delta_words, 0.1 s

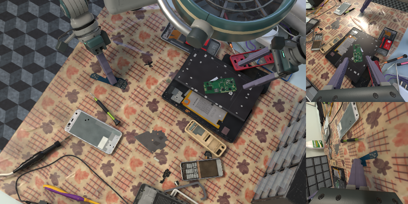R -55 1039 388, 41 66 -63, -36 75 56, 0. L 303 963 381, -60 80 -8, -14 0 99, 55. Camera 1056, 5 95 30, 100 -6 0

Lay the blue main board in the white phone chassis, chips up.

R left 24 down 6 away 15 tipnear 2 tipright 1 open 1 L left 1 away 1 tipaway 0
